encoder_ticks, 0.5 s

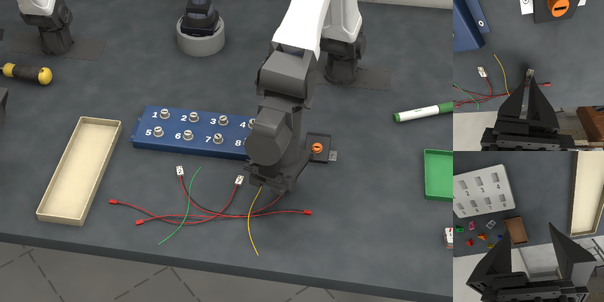R joints 1 25 75 80 90 2, 396 -295 116, -1 0 -100, 1 100 0, 75. L joints 12 18 105 49 91 -7, 388 238 26, 15 -2 -99, 32 95 3, 10. Camera 1236 325 1000, -67 -15 -72, -19 98 -3
2058,2333,2904,2963,3075,2066,75,2183,2255,3238,2601,3079,1970,10

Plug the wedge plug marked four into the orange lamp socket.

2058,2333,2904,2963,3075,2066,75,2129,1938,3580,2357,3105,2063,9
